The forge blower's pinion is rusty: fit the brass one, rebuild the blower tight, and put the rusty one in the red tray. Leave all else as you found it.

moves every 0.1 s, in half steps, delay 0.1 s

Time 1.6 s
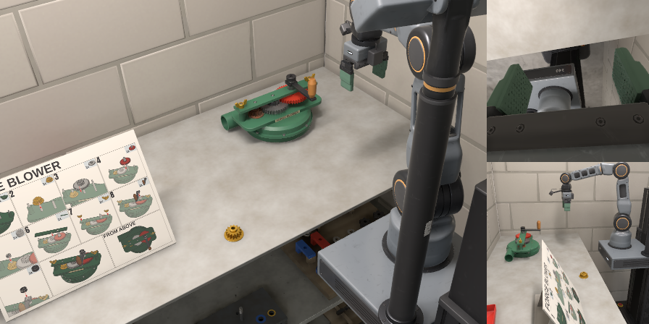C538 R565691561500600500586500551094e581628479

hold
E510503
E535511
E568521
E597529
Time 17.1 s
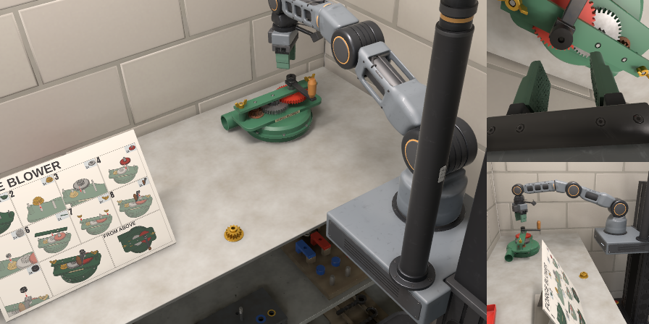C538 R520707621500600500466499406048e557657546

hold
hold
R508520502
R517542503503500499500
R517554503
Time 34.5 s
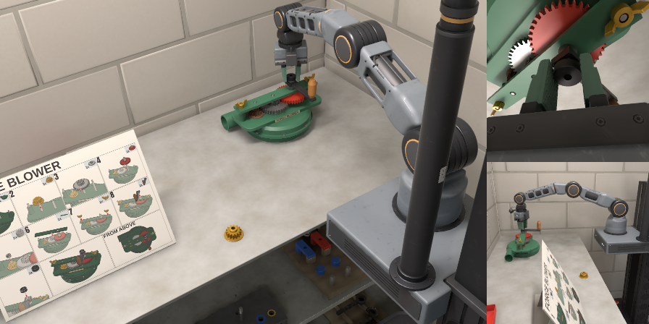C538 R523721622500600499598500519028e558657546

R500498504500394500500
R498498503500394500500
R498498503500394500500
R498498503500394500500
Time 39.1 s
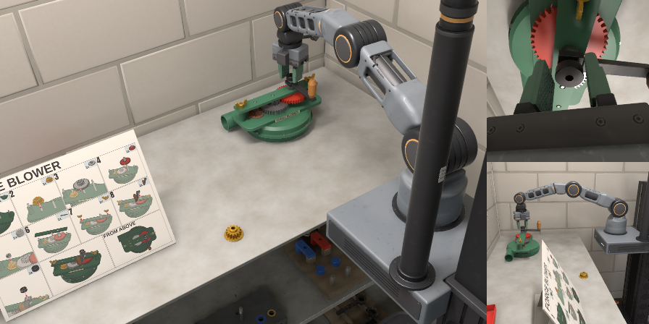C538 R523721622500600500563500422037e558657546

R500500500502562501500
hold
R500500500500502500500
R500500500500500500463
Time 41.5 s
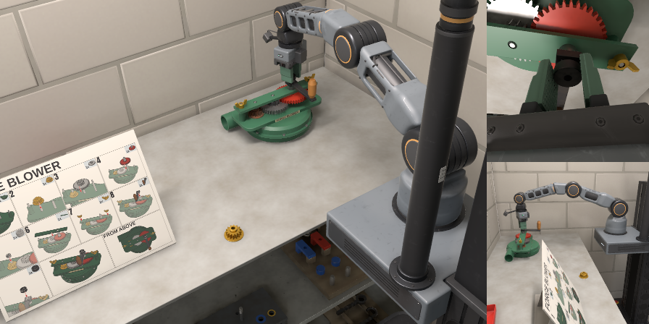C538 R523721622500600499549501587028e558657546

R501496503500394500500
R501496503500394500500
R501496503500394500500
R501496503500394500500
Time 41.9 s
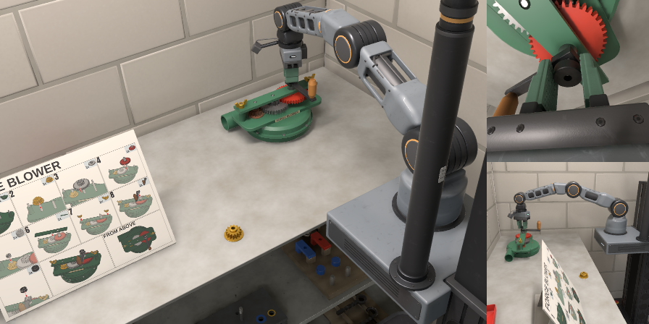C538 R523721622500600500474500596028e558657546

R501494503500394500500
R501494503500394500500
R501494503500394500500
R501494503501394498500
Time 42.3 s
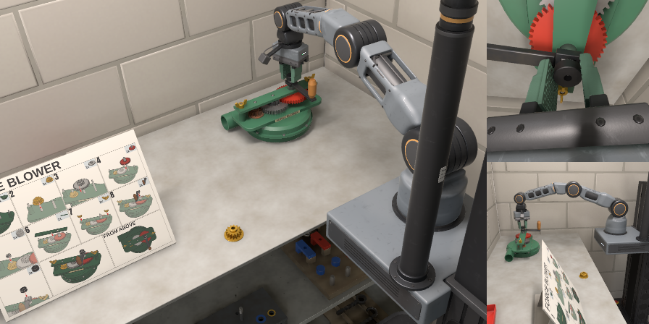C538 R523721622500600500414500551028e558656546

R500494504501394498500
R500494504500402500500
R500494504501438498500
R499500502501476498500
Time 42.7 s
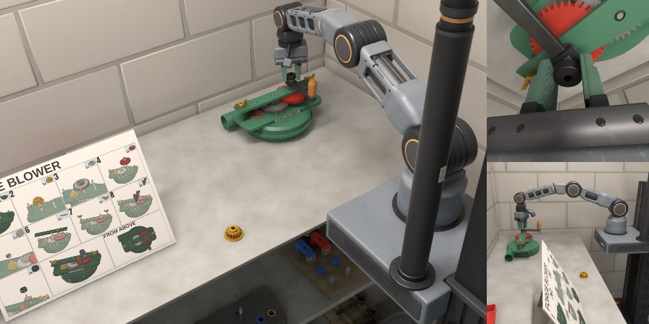C538 R523720622500600500402500482028e558656546

hold
hold
R501490503
R504478500500504500500
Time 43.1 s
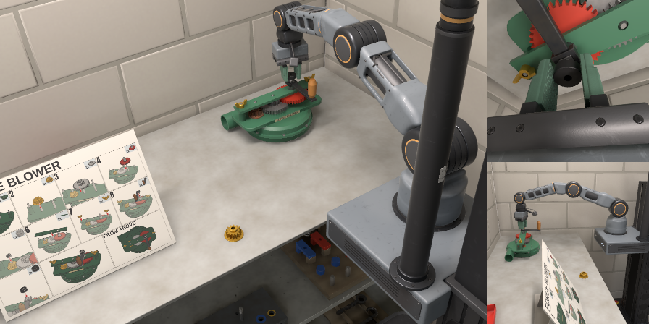C538 R523720622501600500403501478028e558656546

R521468492502524501500
R544466480502548501500
R567474465500574500500
R580490459499592502500
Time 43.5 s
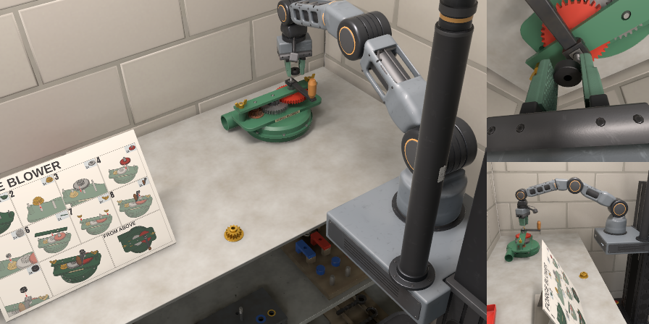C538 R529714619500600501400500502028e563644541

R587514456500598500500
R586536458498596499500
R573560464498584499500
R560576470500570500500
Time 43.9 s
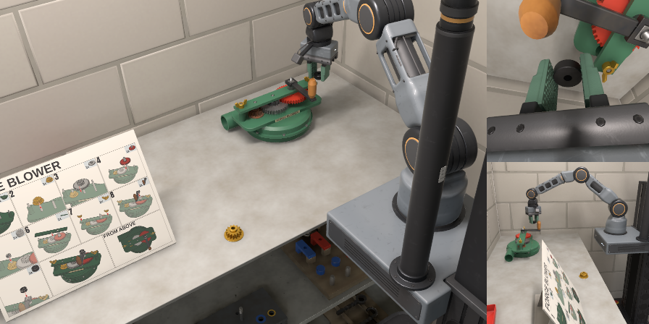C538 R547718610500600500425500566028e571633536

R544590477500552500500
R534598483500538500500
R522602490500526500500
R513596494500516500500
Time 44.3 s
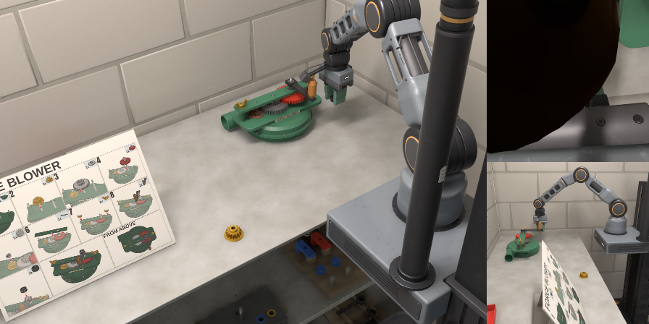C538 R556738605500600500454500589028e573638541

R507578497
R503556499500502500500
R500528500
hold
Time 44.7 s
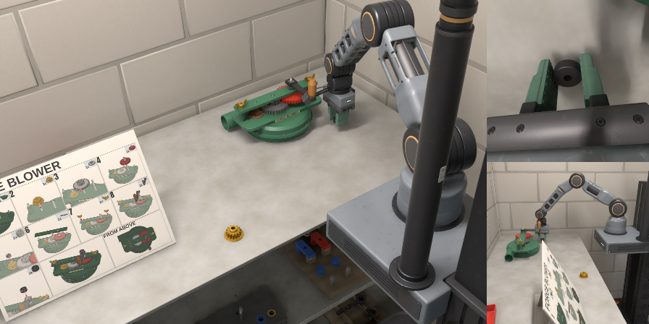C538 R558753605500600499458501591028e572645545

hold
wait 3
R500502500
R500506500
R500510500
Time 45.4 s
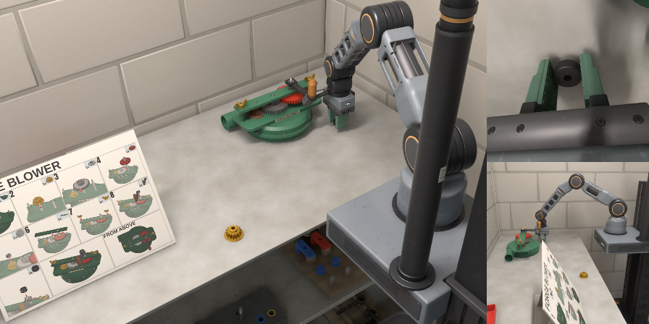C538 R557754605500600499458501591028e572645546

R500510500
R501510498
R500510500
R500510500
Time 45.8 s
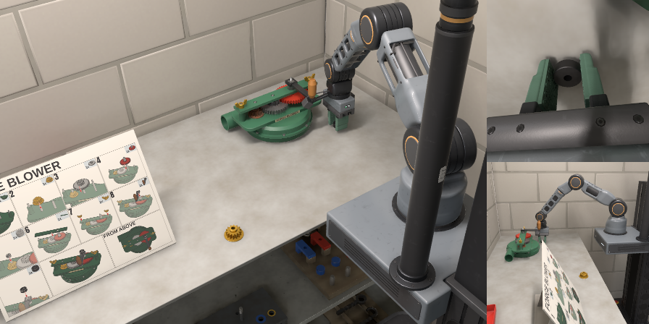C538 R557756604500600499458501591028e572647546

R500510500
R500500500
hold
hold
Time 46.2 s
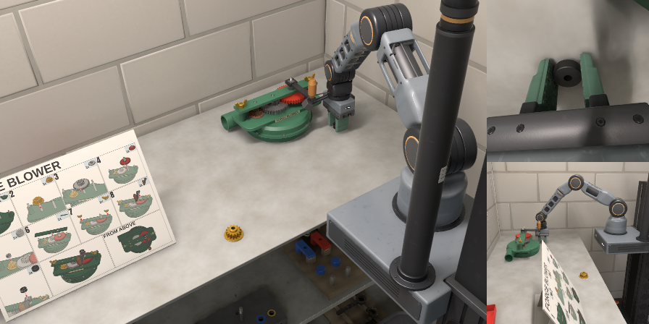C538 R557757604500600500458501591028e572647546

hold
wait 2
R500500500500500500519
hold
hold
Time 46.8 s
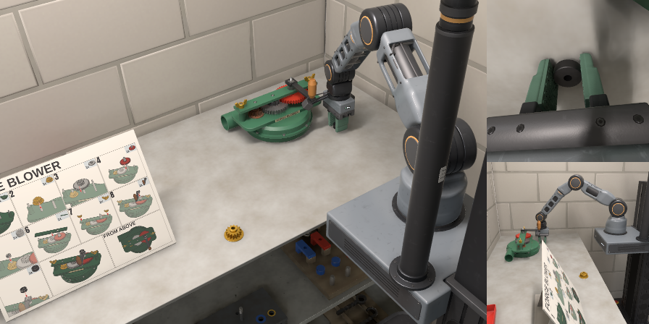C538 R557757604500600499458501591030e572647546

hold
hold
hold
R500492500
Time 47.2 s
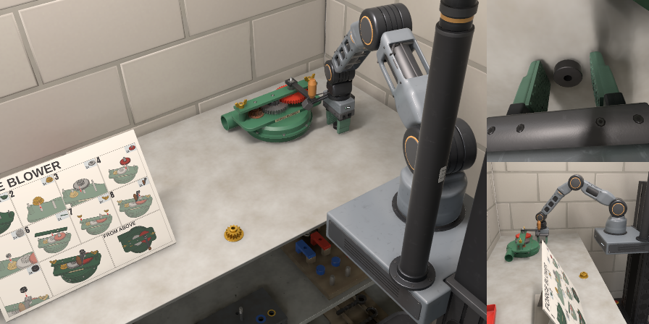C538 R557757604500600499458501591047e572647546

R502470501502502501500
R499446506502504501500
R494424518500514500500
R486412531500528500500
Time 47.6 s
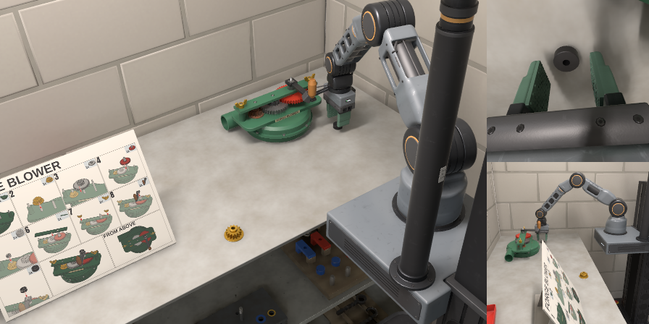C538 R557746606500600500463500593047e573642543

R477408542500546500500
R468412546500560500500
R456416546500572500500
R445424542500580500500
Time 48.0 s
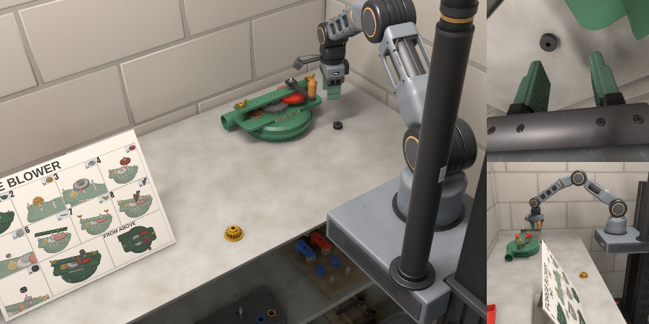C538 R550727616500600500504500600047e571640542

R433428535500588500500
R423438524500596500500
R414452507500600500500
R415470494500592500500
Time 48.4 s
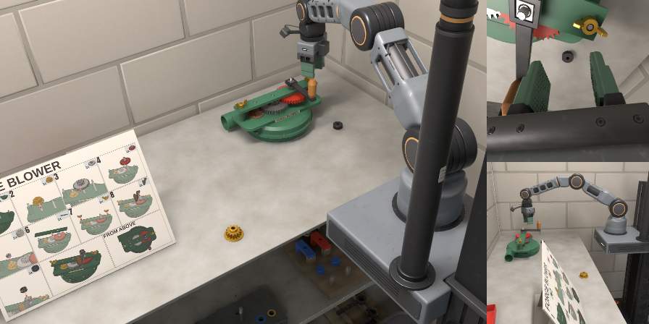C538 R534714621500600500567500575047e564646543

R438498487500564500500
R463516487502536501500
R484514493502516501500
hold
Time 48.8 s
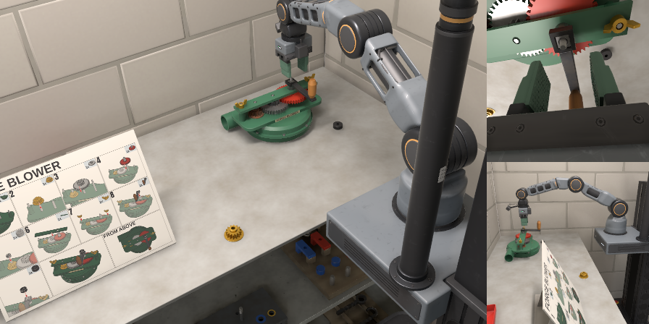C538 R525714619501600500587499549047e559649543

hold
hold
R497514510
R492530518499498502500
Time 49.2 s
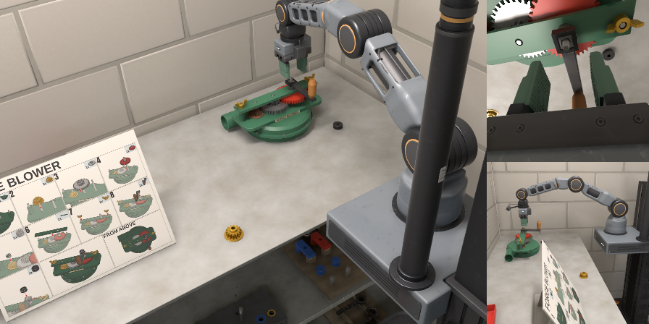C538 R524715619500600501587499549047e559650543

R492542518
R496540511
R498532503500500500500
R499522502
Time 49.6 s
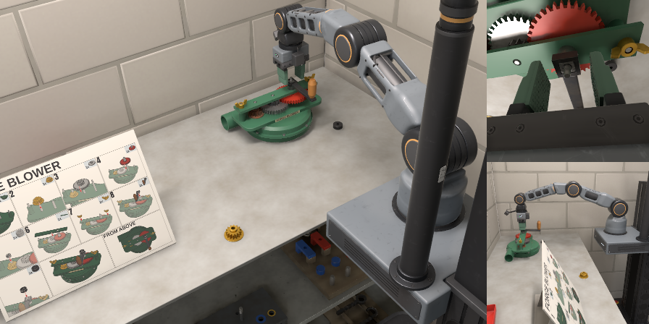C538 R523723622500600500587500550047e558657546

R500512500
hold
hold
R499500502500500500460
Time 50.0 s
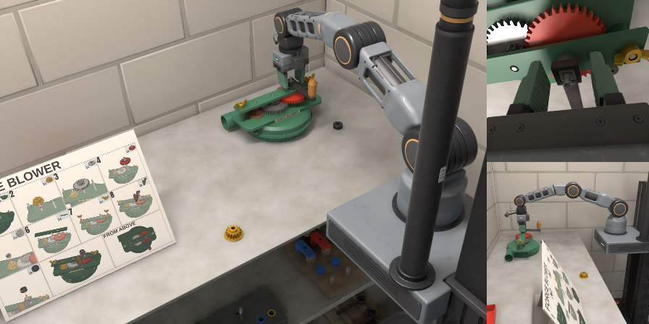C538 R523725622500600500587500550047e558657547

R499500502500500500460
R500500500500500500460
hold
R500500500500500500460
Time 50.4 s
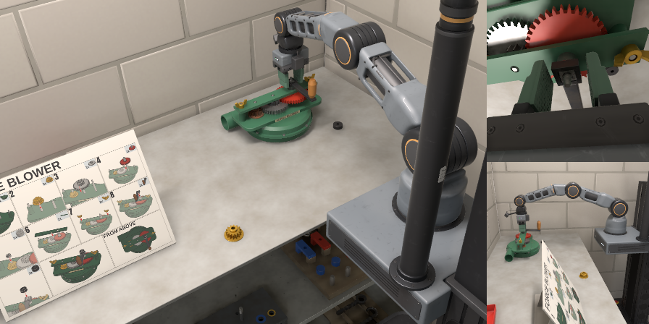C538 R523725622500600500587500550031e558658547

hold
hold
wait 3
R500490500
R500478500
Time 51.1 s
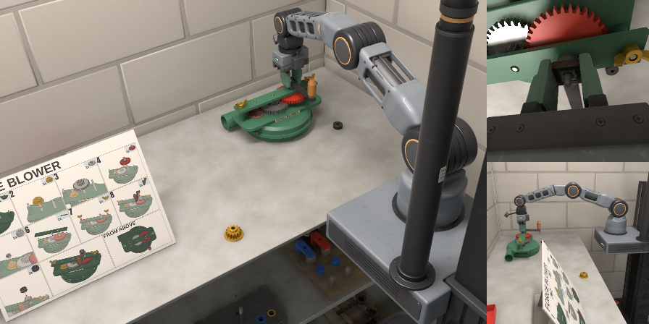C538 R523725622500600499587500550027e558658547

R500462500
R504456498
R519464500
R539474500498500499500
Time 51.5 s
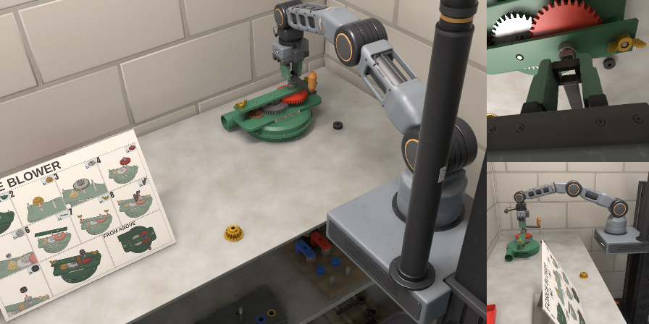C538 R525717622500600500587500550027e559654545

R564502498497500498500
R583528498
R590548498497500498500
R588554497497500498500
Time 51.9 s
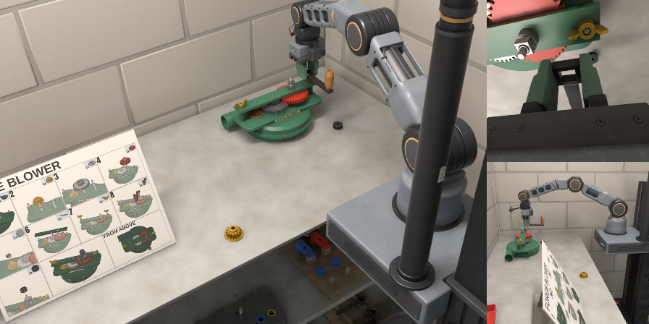C538 R541722622500600499587500550027e566648545

R583562498497500498500
R580566499497502498500
R575572498497502498500
R570576500497500498500
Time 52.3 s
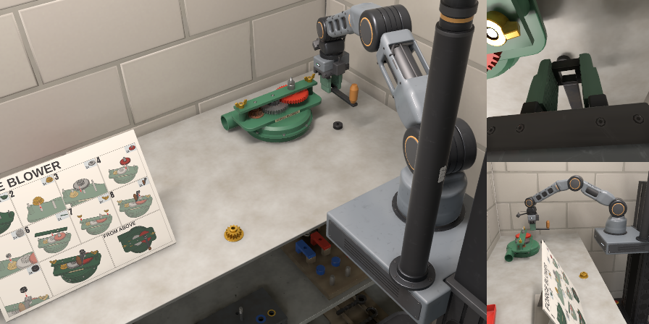C538 R558736621501600497587501549027e574649548

R561578499
R548578498
R529566499499500497500
R513548498
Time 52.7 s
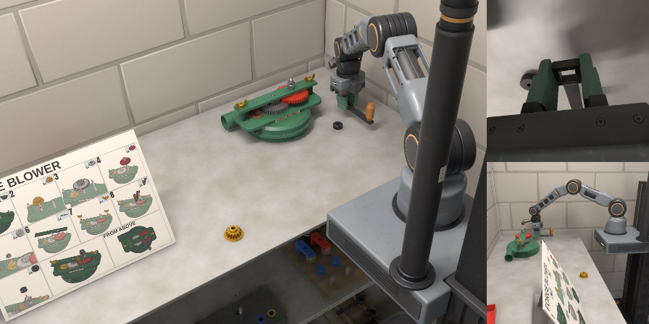C538 R568752621502600496587500549027e578657552

R503530499
R500518500
R500510500
hold
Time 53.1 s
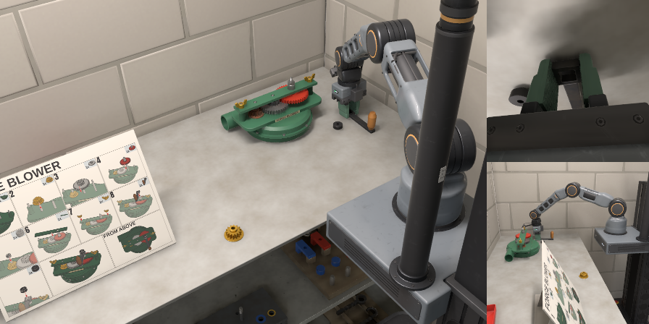C538 R568757621503600495587500549027e577660554

hold
hold
R500500500500500500500
hold
hold
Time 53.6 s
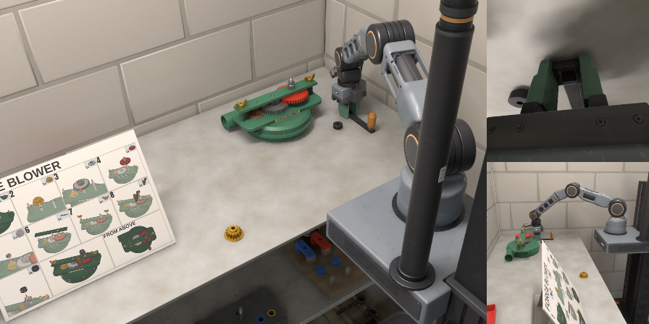C538 R569757621503600495587500549027e577660554

hold
R500500500500500500519
hold
hold
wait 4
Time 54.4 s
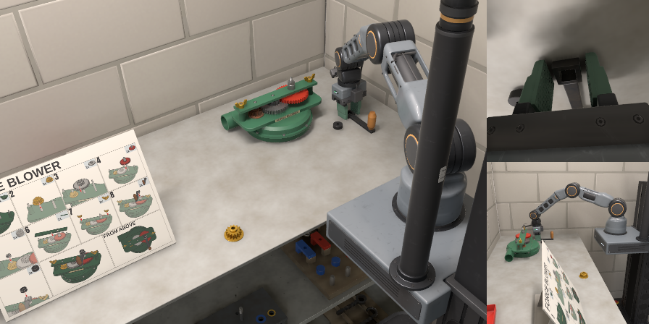C538 R569757621503600495587500549046e577660554

hold
R500490500502500501500
R499466502503502502500
R495438501502508501490
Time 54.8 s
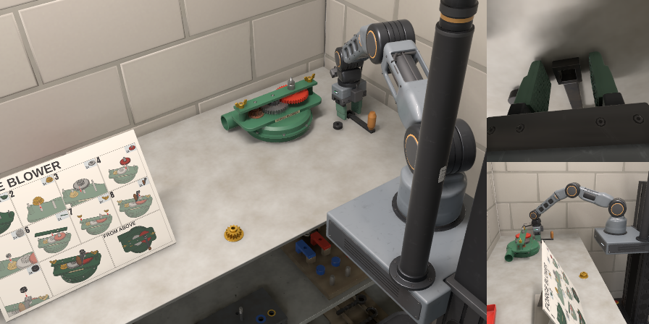C538 R568755621503600496587500549046e578658553

R485416502500522500500
R471402506502544501500
R456402511502566501500
R445410514502584501500
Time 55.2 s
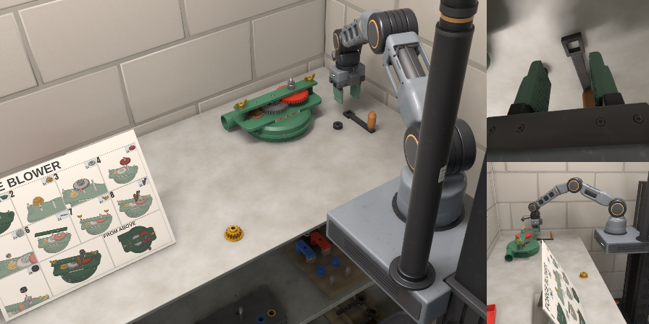C538 R564737622501600497596500527038e576649548

R435424515502598501500
R432436516503604499500
R430450516503606499500
R431462517503606499500
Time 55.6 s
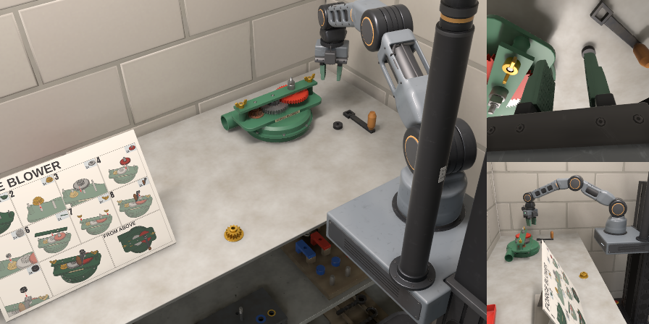C538 R550721625499600498590500457036e570650547

R434474517503604499500
R440486515503594499500
R454504510500572500500
R473512507500544500500
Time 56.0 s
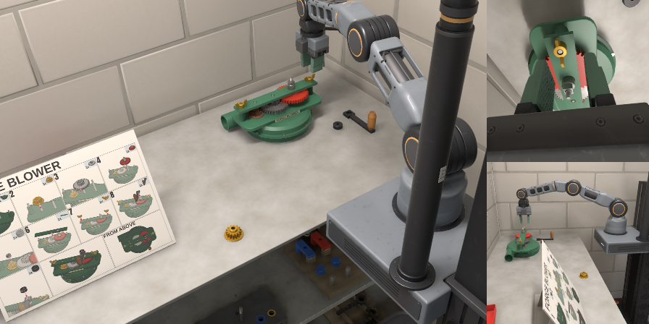C538 R537716629500600500540500408036e564659550

R488510505500520500500
hold
hold
hold
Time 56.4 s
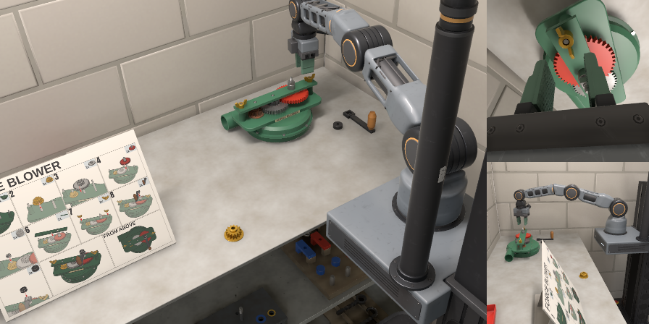C538 R534718630500600500526500404036e563662550

R512512503500474500500
R525528505500452500500
R523538504500462500500
R511538502502482501500
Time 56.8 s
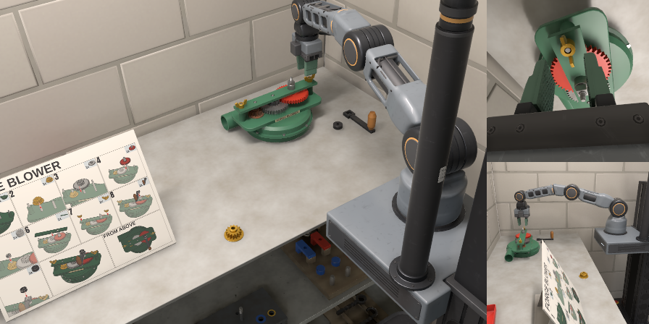C538 R538722630500600500546500411036e565662551

R500532500
R500524500500498500464
R500514500
hold
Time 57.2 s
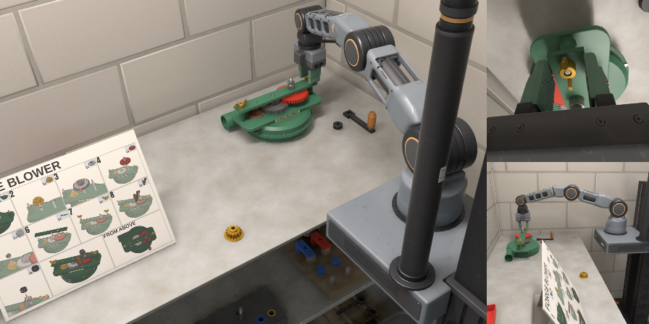C538 R538728630500600500550500414036e565663551

hold
hold
hold
hold
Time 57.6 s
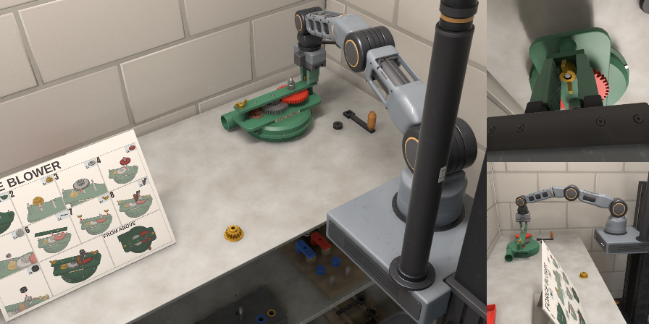C538 R538729630500600500550500413017e565663551

hold
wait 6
R499498497500458500500
R499498497500414500500
R499498497500394500500
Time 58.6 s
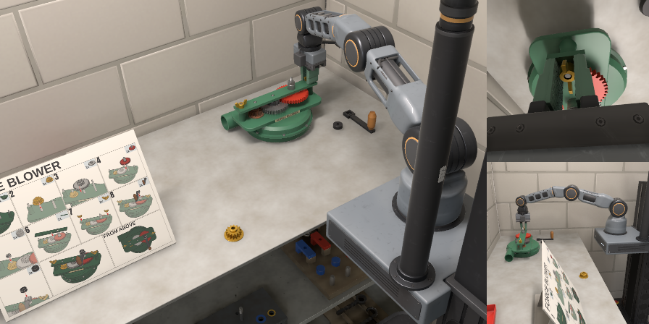C538 R538729630499600500567501425017e565662551

R499498497498392499500
R499498497498394499500
R499498497500392500500
R499498497500394500500
